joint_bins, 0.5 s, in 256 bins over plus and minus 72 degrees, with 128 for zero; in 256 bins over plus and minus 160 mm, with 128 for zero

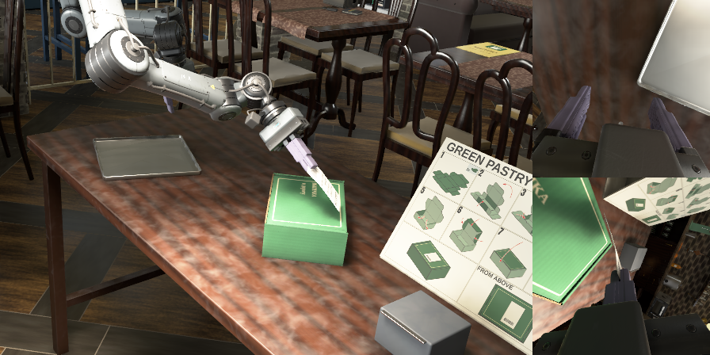R joints -5 50 -24 95 48 -72 -57, 436 -604 973, 30 -77 -56, 55 -34 76, 0. L joints 13 9 -40 97 -76 -86 28, 377 27 898, 27 0 -96, -96 -2 -27, 80. Torso joints 573. Base. Camera -253 -1709 1545, 42 80 -43, 90 -43 9

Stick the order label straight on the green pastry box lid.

128 128 126 128 129 127 128 1 127 128 129 129 127 128 128 218 128 123 148 130
